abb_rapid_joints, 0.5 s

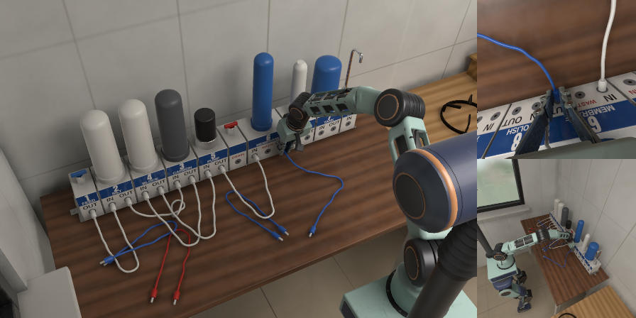R joints 19 61 33 76 -47 37 28, 717 -3 55, 31 0 -95, -1 100 0, 14. Torso joints 406. Base. Camera -316 605 1298, 62 -26 -74, -39 -92 -1
MoveAbsJ [19.4,61.3,32.7,75.9,-47.1,36.8,28.4], vmax, fine, tool0;
g_MoveTo 14.4;
Set_torso [405.7];
Set_base [0.0,0.0,0.0];

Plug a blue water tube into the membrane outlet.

MoveAbsJ [18.8,62.3,32.4,73.4,-47.5,35.8,28.1], vmax, fine, tool0;
g_MoveTo 0.0;
Set_base [-0.2,0.0,0.0];
